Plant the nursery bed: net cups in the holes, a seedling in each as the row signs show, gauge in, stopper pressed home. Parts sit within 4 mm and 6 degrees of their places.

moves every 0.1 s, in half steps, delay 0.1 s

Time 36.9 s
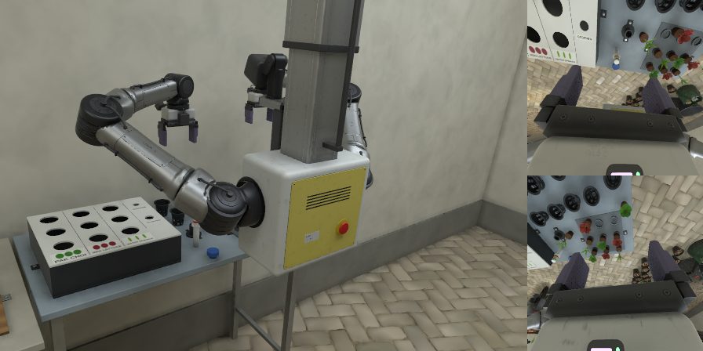C519 R501585655500600500580500559094e578554631 L435590578500600500580500560094e400559505

hold
R500498500 L500498500
R500490500e500492500 L500492500e500492500
R500482500e500480500 L500482500e500480500
R500472500e500470500 L500472500e500470500
R500466500e500464500 L500464500e500464500
R500456500e500460500 L500456500e500460500
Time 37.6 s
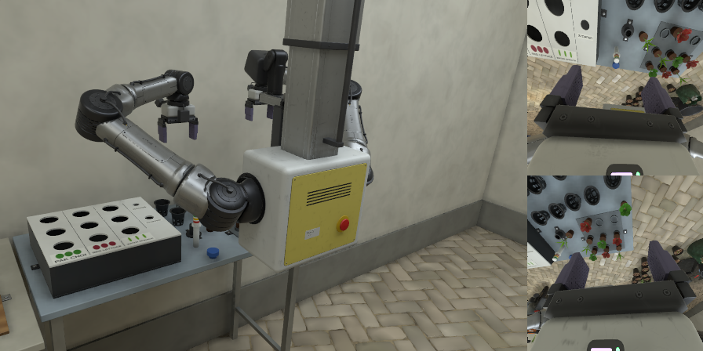C519 R501581655500600500580500560094e578550631 L435587578500600500580500560094e400555505

R500448500e498456499 L500448500e502454501
R500448500e498454499 L500448500e502454501
R500452500e498454499 L500452500e502454501
R500456500e500456500 L500458500e500458500
R500458500e500458500 L500458500e500458500
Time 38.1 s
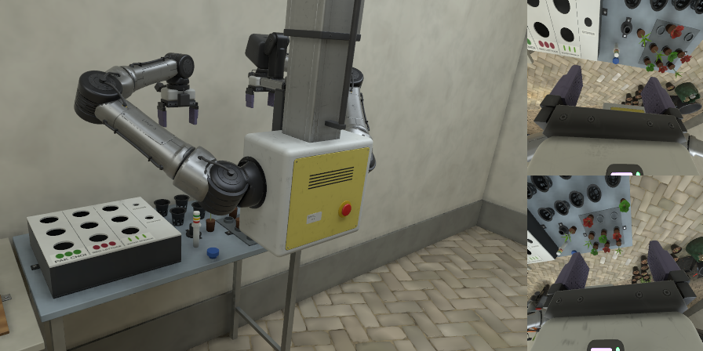C519 R501568655500600500580500560094e578539631 L435574578500600500580500560094e400544505

R500460500e500458500 L500460500e500458500
R500460500e500458500 L500458500e500458500
R500460500e500458500 L500460500e500458500
R500456500e500458500 L500458500e500458500
R500458500e500458500 L500460500e500458500
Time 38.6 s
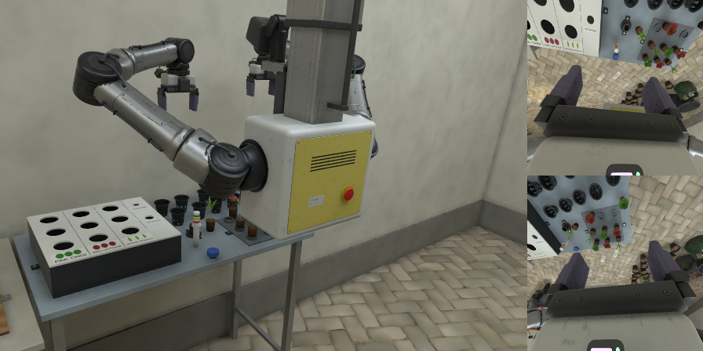C519 R501557655500600500580500560094e578528631 L435563578500600500580500560094e400533505

R500460500e500458500 L500460500e500460500
R500462500e500460500 L500460500e500460500
R500462500e500462500 L500460500e500460500
R500460500e499462502 L500460500e500460500
R500458500e500458500 L500458500e500460500
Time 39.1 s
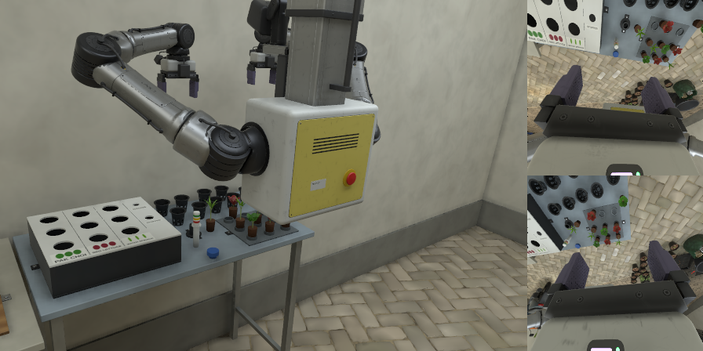C519 R501547655500600500580500560094e578517631 L435552578500600500580500560094e400522505

R500458500e500458500 L500460500e500460500
R500458500e500458500 L500458500e500458500
R500458500e500458500 L500458500e500458500
R500460500e500458500 L500460500e500460500
R500462500e500460500 L500462500e500460500
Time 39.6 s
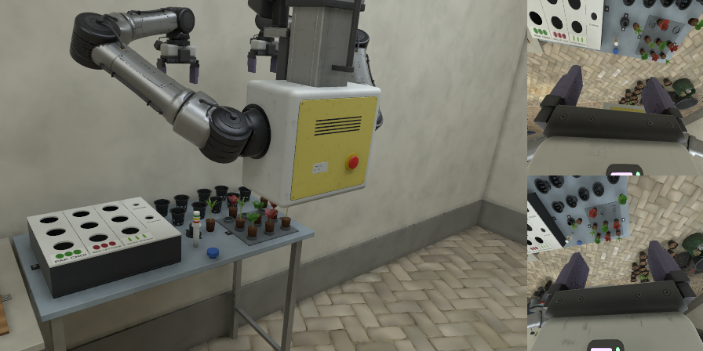C519 R501536655500600500580500559094e578506631 L435541578500600500580500560094e400511505

R500460500e500460500 L500460500e500460500
R500460500e500460500 L500460500e500460500
R500460500e500460500 L500462500e500460500
R500460500e500460500 L500460500e500460500
R500460500e500460500 L500458500e500460500
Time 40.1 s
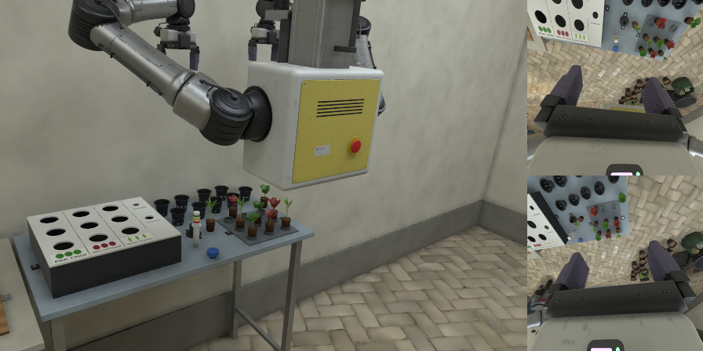C519 R501525655500600500580500560094e578496631 L435531578500600500580500560094e400501505

R500462500e499462502 L500462500e500460500
R500468500e501462503 L500470500e497462501
R500478500e503468503 L500478500e497470501
R500488500e502482501 L500486500e498484499
hold
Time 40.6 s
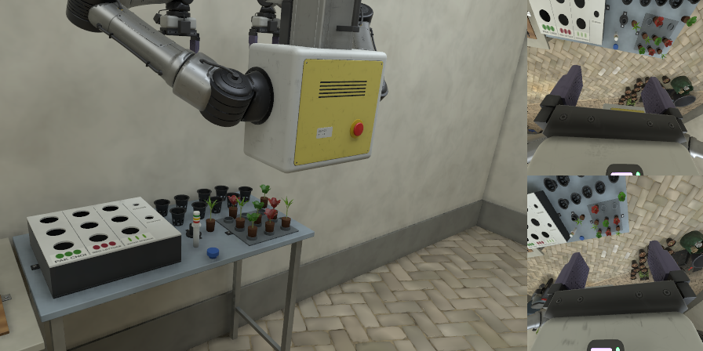C519 R501516655500600500580500559094e578486631 L435522578500600500580500560094e400491506

hold
hold
hold
hold
B501500498
B504500488
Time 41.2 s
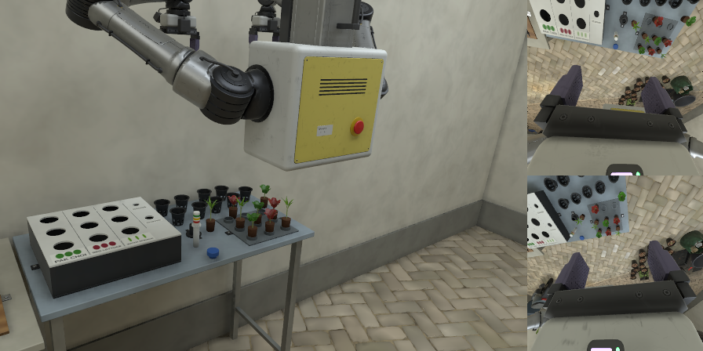C519 R501516655500600500580500559094e578485631 L435522578500600500580500560094e400490505

B510500473
R501498503 B516500456
B521501443
B524502434
B526503429
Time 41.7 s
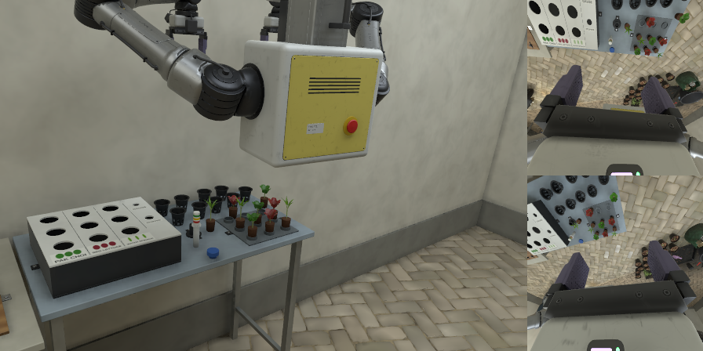C519 R515516662500600500587500550094e588485630 L440522593500600500587500550094e397490525

B526504428
B525505430
B522506437
B518506448
B512505463
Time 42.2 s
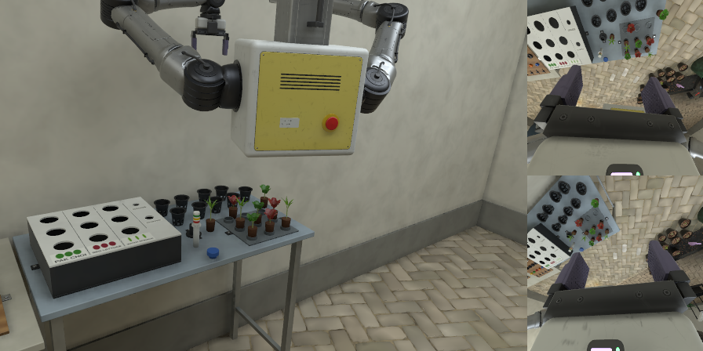C519 R545516672500600500596500527094e608485622 L455522624500600500596500527094e396490569

B507503479
hold
hold
hold
hold
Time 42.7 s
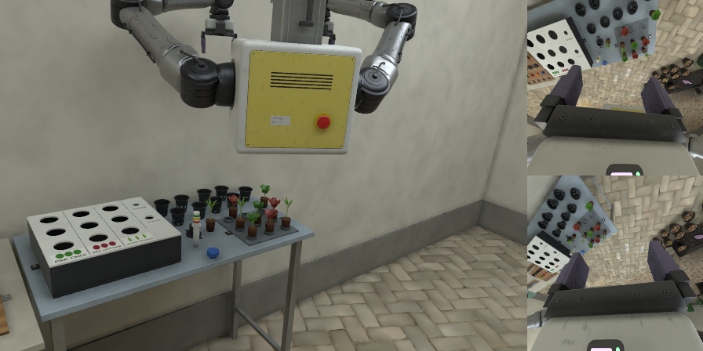C519 R553516673500600500598500520094e612485618 L461522631500600500598500520094e398490581

hold
L495522496
L489550490500498500482
L483578483500496500500
L480594480500496500500
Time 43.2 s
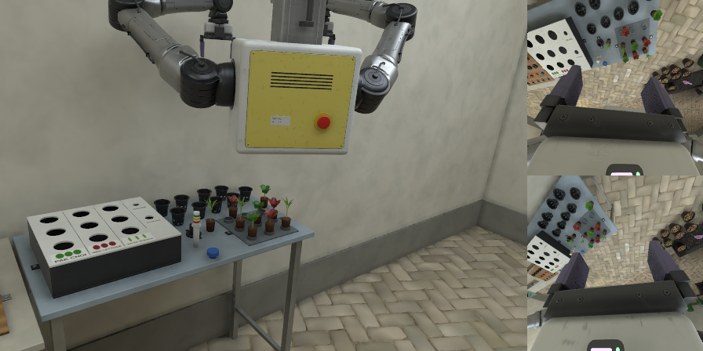C519 R553516673500600500598500520094e612485618 L459526630500600500598500520094e396493580

L476604479500496500500e464546487
L476608479500496500500e467546486
L476606479500496500500e469548487
L476608477498496499500e469552487
L476606479500496500500e472552488
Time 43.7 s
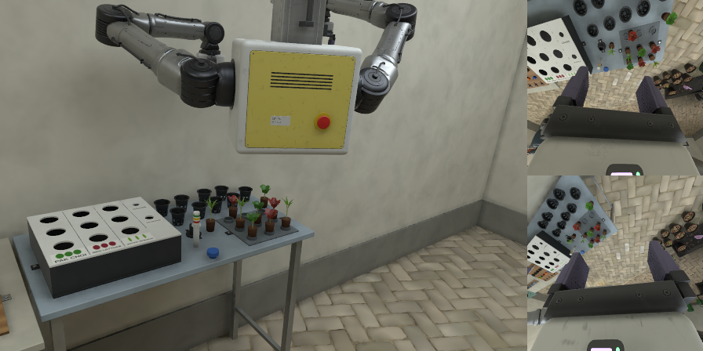C519 R553516673500600500598500520094e612485618 L454553625500600500597500524076e387505577

L476608479500496500500e473552486
L476606479500496500500e479552488
L476608477500496500500e481554489
L476606479500496500500e484552490
L476606479500496500500
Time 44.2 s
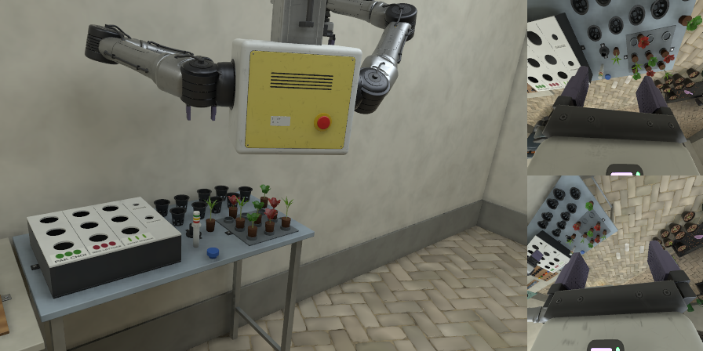C519 R553516673500600500598500520094e612485618 L447582619500600500596500527076e381519574

L474608478500496500500
L475608476500496500500
L476606477500496500500e493552491
L476606479500496500500e496548492
L476606479500496500500e496548492
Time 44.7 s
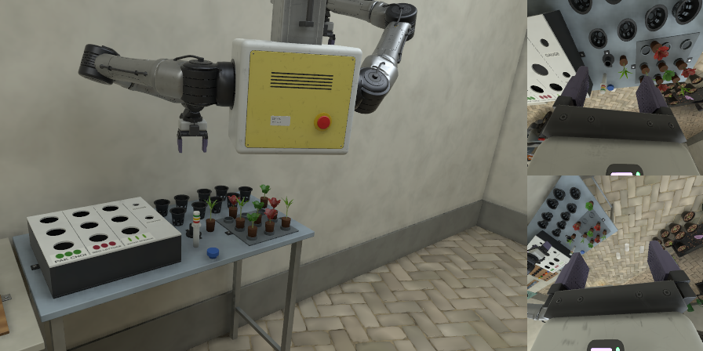C519 R553516673500600500598500520094e612485618 L441610613500600500595500531076e378533571

L476608479500496500500e498552493
L476608479502496501500e502554494
L476606479502496501500e504552495
L478598479500496500500e507548498
L481590483500496500500e509548499
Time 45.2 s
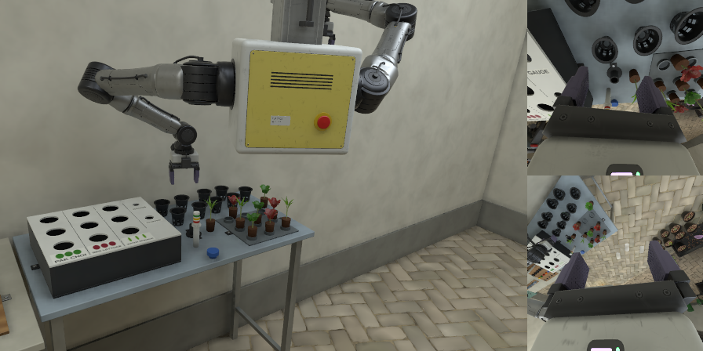C519 R553516672500600500598500520094e612485618 L434638607500600500594500534076e378547570

L486574486e508538501
L489558490
L495538496
L498524499
L500512500
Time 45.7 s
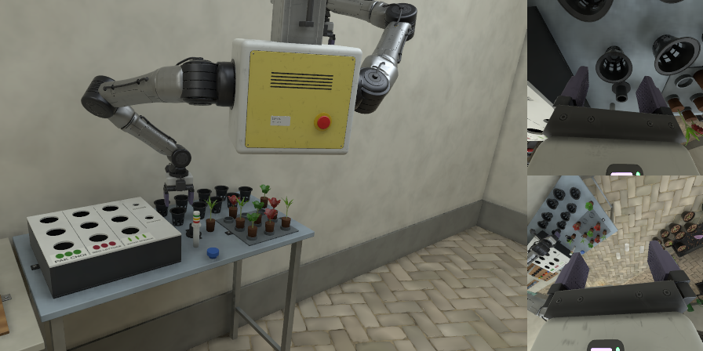C519 R553516672500600500598500520094e612485618 L431656604500600500593500536076e380556570

hold
hold
hold
L498512499500498500500
L498524499500498500480
L500530500
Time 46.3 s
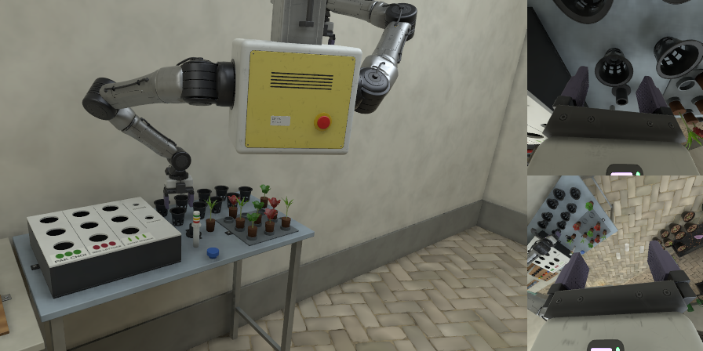C519 R553516673500600500598500520094e612485618 L431659604500600500593500536076e380558570

L500526500
hold
L498504499
L500500500
hold
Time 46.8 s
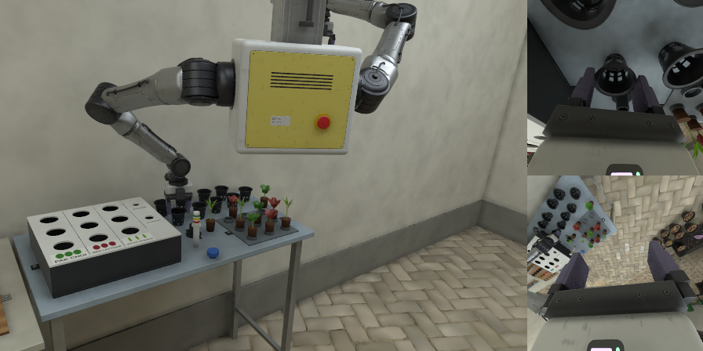C519 R553516672500600500598500520094e612485618 L431664604500600500593500537057e382561571

L500500500500500500497
hold
L500500500500500500490
hold
hold
L501502498500500500503
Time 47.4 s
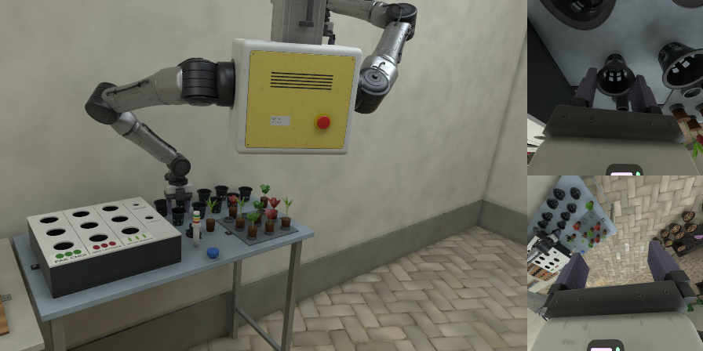C519 R553516673500600500598500520094e612485618 L431664604500600500593500537052e382561571

hold
L500500500500500500524
hold
hold
hold
hold
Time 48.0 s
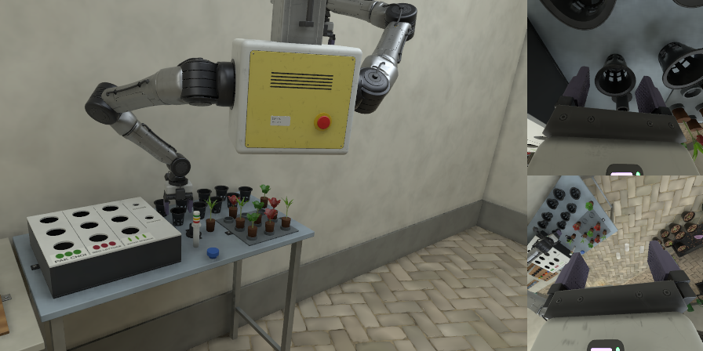C519 R553516673500600500598500520094e612485618 L431664604500600500593500537076e382561571

L500492500
L500478500
L500472500
L500472500
L502482501
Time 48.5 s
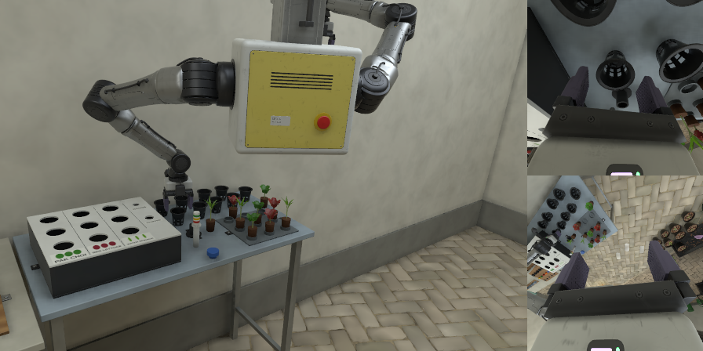C519 R553516673500600500598500520094e612485618 L431660604500600500593500537076e381559570

L500492500
hold
hold
L500514500
L499526502500500500480
L500530500
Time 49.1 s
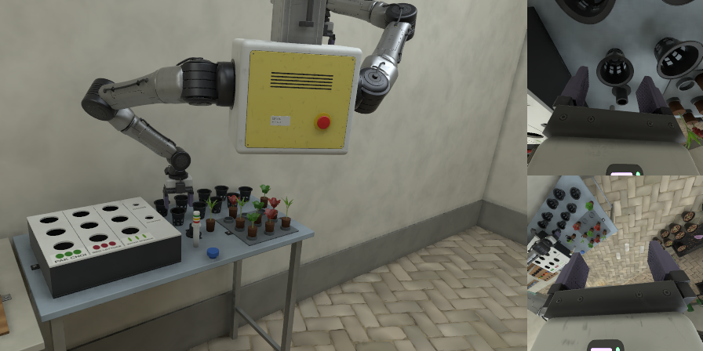C519 R553516673500600500598500520094e612485618 L431659604500600500593500537076e380558570

L499524502
L500516500
L500506500
hold
hold
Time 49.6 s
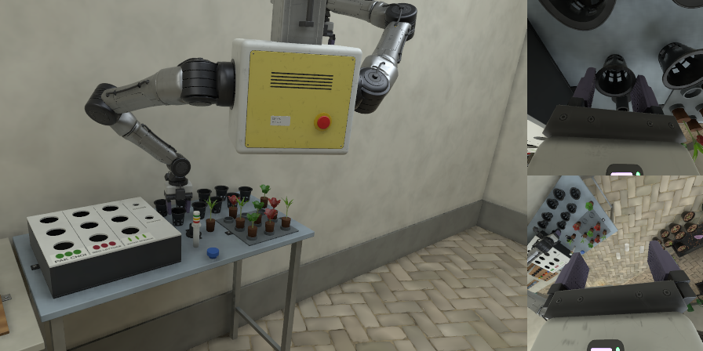C519 R553516673500600500598500520094e612485618 L431664604500600500593500537056e382561571

hold
hold
L500500500500500500497
hold
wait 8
L498476499e494482500
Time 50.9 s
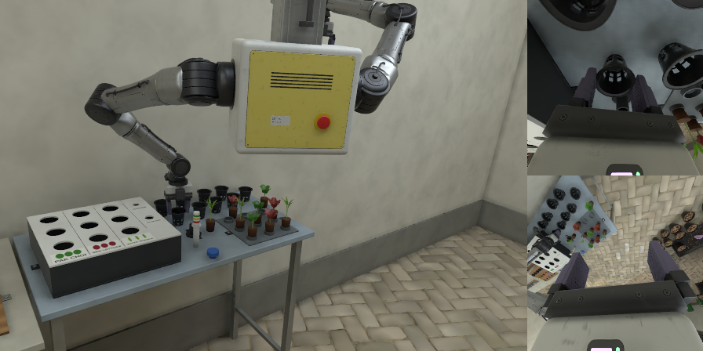C519 R553516673500600500598500520094e612485618 L431664604500600500593500537054e382561571

L496450499
L484426492
L471414481
L451414470e453454417
L436424460
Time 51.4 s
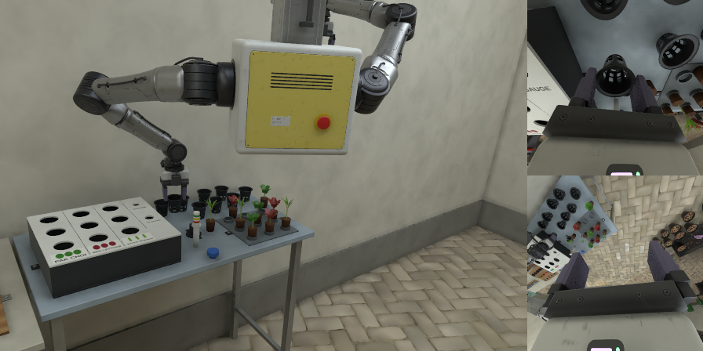C519 R553516673500600500598500520094e612485618 L426648602500600500593500536054e376553565

L424438452
L416450449
L411462447
L409470444
L408478442
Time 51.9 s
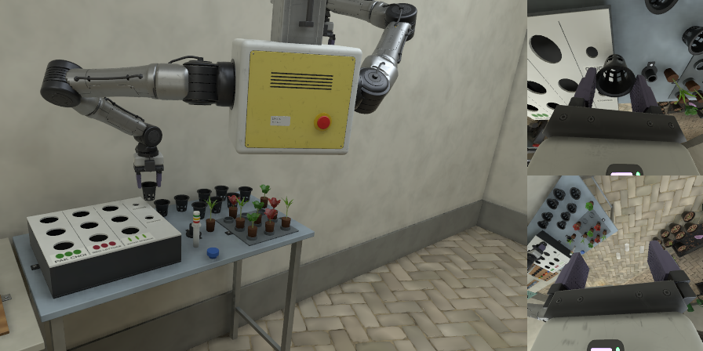C519 R553516673500600500598500520094e612485618 L405634589500600500593500536054e366543536

L408482444
L408486444
L408490444
L408492444
L408492444e519494424
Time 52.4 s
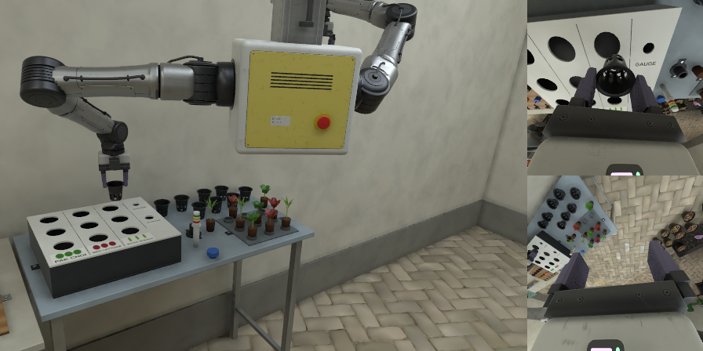C519 R553516672500600500598500520094e612485618 L381629574500600500593500537054e367539509

L406492443
L406496443
L406498441
L408500444
L414506448e511504474
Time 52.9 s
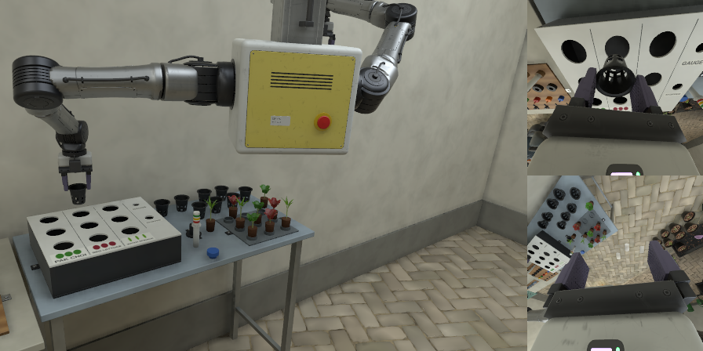C519 R553516673500600500598500520094e612485618 L357628558500600500593500537054e371537493

L423514453
L441522464
L456526474501500503500
L477524488
L492520493
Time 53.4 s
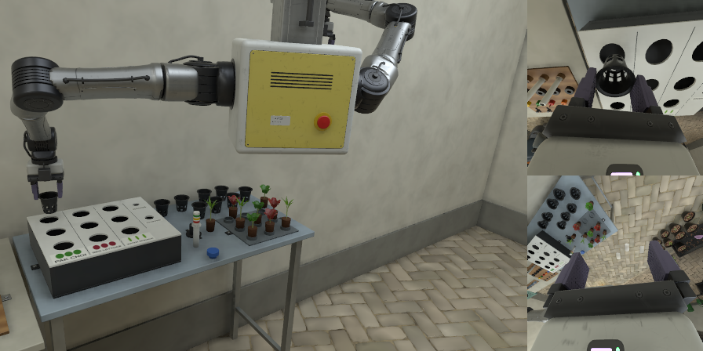C519 R553516673500600500598500520094e612485618 L340633549500600501593500537054e372538490

L498512499
L500504500
hold
hold
L500520500
L500542500498500499500e487498538
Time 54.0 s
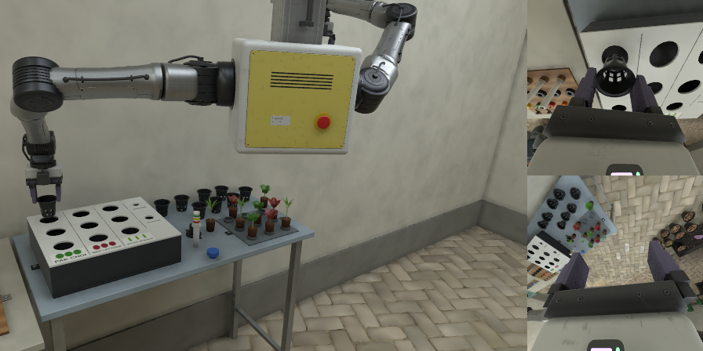C519 R553516673500600500598500520094e612485618 L340635548499600501593500537054e371538492

L500558500e479498558
L500562500500500500518e480502563
L500554500
L500540500500500500500
L500522500
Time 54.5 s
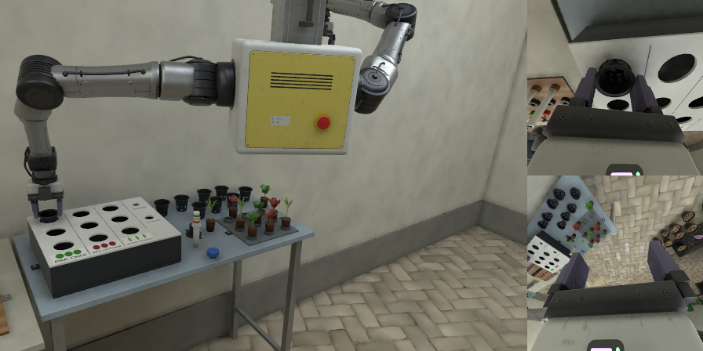C519 R553516673500600500598500520094e612485618 L340648548500600500593500536054e368539505

hold
hold
hold
hold
hold
L504482506
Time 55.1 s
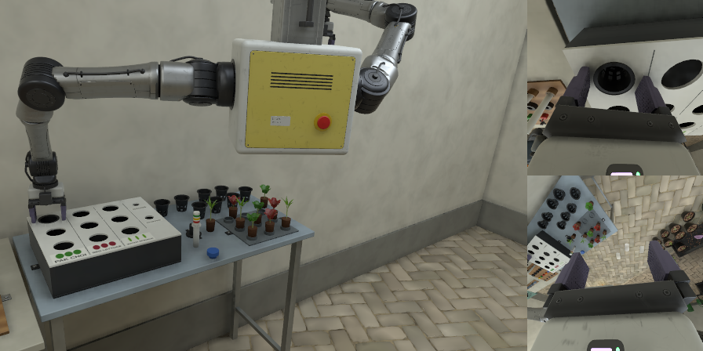C519 R553516673500600500598500520094e612485618 L340651548500600500593500537072e367540507

L514466515500504500504
L536466536500508500500
L556476556500512500500
L570486572500514500500
L575492576500516500500
